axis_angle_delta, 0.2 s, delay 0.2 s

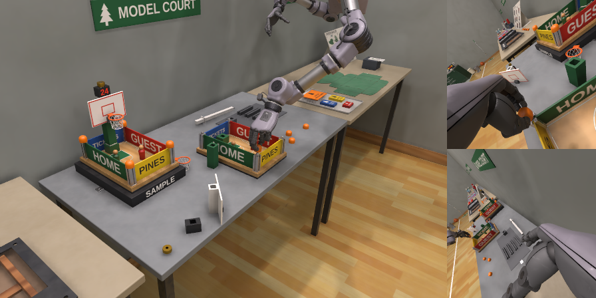R 349 -212 410, -57 67 -48, 82 38 -43, 96, tips 15 -12 123, 26 105 124, 5 106 125, -16 106 122, -40 102 103. L 239 726 137, 1 -1 -100, -36 -93 0, 18, tips 15 -31 124, 22 -63 125, 5 -65 125, -12 -43 56, -28 -40 51. Base. Camera 20 1845 753, 26 -83 -49, -95 -31 1

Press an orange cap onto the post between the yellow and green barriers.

right position: 0.0 0.0 0.0; thumb: 0.0 0.0 0.0; index: 0.0 0.0 0.0; ring: 0.0 0.0 0.0
left position: 0.0 -0.2 -2.0; rotation: -0.18 -0.98 -0.06 0.3; gripper: 0.3; thumb: 0.6 -3.9 -1.9; index: -0.2 2.1 -0.8; middle: 0.0 2.4 -1.3; ring: 0.0 0.0 0.0; little: 0.0 0.1 0.0
base: 0.0 0.0 0.0
